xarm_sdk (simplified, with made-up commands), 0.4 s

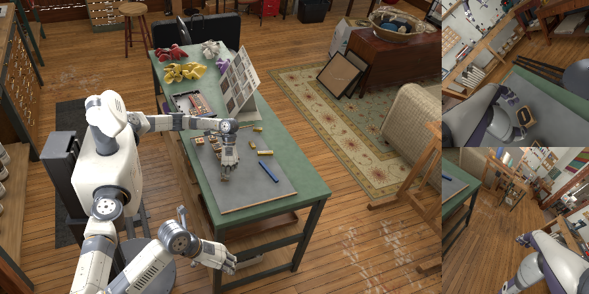R 403 -382 269, 0 0 -100, 100 0 0, 96, tips 15 -12 123, 21 106 124, 4 106 125, -13 107 122, -28 104 102. L 496 177 62, 0 0 -100, 4 100 0, 51, tips 15 -14 125, 24 -79 126, 7 -80 126, -10 -41 66, -21 -39 59. Base. Camera 363 -861 1249, 7 71 -70, 100 -7 3
right.set_servo_cartesian([402.6, -381.6, 269.3, -180.0, 0.0, 90.0])
right.set_gripper_position(850)
right.move_thumb(15.0, -12.1, 123.1)
right.move_index(21.1, 105.7, 124.2)
right.move_middle(4.0, 106.3, 125.3)
right.move_ring(-12.5, 106.7, 121.6)
right.move_little(-28.1, 104.4, 102.2)
left.set_servo_cartesian([496.1, 177.3, 61.8, 179.9, 0.1, 177.4])
left.set_gripper_position(451)
left.move_thumb(14.8, -13.6, 124.7)
left.move_index(23.8, -79.3, 125.9)
left.move_middle(6.6, -79.7, 125.7)
left.move_ring(-10.1, -40.6, 65.6)
left.move_little(-21.4, -38.7, 59.3)
base.move(0.0, 0.0, 0.0)

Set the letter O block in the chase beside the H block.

right.set_servo_cartesian([402.5, -381.3, 269.5, -180.0, 0.0, 90.0])
left.set_servo_cartesian([495.4, 178.8, 39.5, 180.0, 0.1, 177.9])
left.set_gripper_position(355)
left.move_thumb(14.8, -18.6, 124.7)
left.move_index(23.8, -73.3, 125.9)
left.move_middle(6.6, -73.7, 125.7)
left.move_ring(-10.1, -40.6, 64.8)
left.move_little(-21.1, -38.6, 59.3)
